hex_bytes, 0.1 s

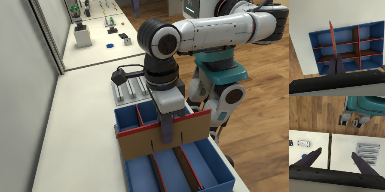R -81 269 1167, 0 100 0, 18 0 -98, 128. L 10 385 336, 0 100 0, -24 0 97, 2. Base. Camera 559, -7 59 80, 99 12 0

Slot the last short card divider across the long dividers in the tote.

8008008008008008000008037F4840800800800FFF800800800
